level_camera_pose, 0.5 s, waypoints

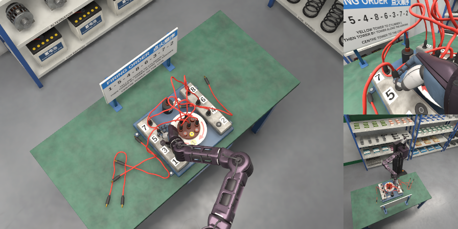R -36 1621 570, -66 72 22, 32 0 95, 2, tips 14 29 104, 13 49 104, 6 38 52, -9 36 47, -18 35 43. Base. Camera 1744, 1 93 38, 100 -1 0
R491905393434572522532500595002t500500500i500500500m500500500r500500500l500500500 B500500500

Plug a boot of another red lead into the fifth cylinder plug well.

R491905393434572522532500595000t503526488i505477488l501499501
